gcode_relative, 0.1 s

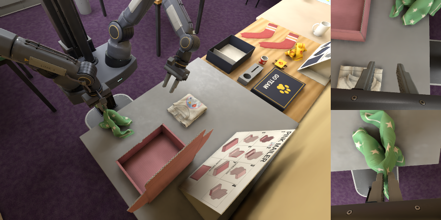R 353 -138 137, 0 0 -100, 0 -100 0, 7. L 505 145 190, 0 -52 -86, -100 0 0, 38. Base. Camera 889 -253 832, -39 39 -83, 69 73 2

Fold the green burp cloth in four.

T1 G91 G1 X-4.6 Y-0.6 Z-6.6 A0.0 B0.0 C0.0 S4.6
T2 G91 G1 X-1.0 Y-5.0 Z-2.5 A-0.6 B-0.1 C0.1 S35.5
